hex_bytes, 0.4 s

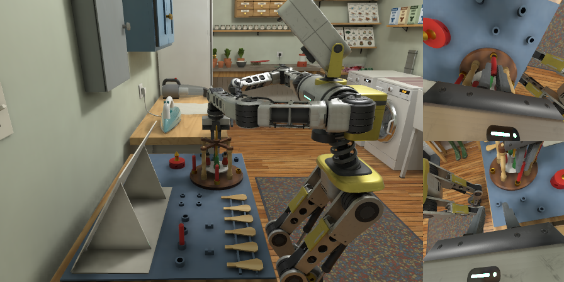R 117 400 1274, 1 70 -71, -100 0 -1, 39. L 16 448 1141, 0 100 1, 100 0 1, 13. Base. Camera 562, 0 35 94, 100 0 0

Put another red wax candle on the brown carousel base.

800800800800800800A5C7FC8028D281C7F6800FFF800800800
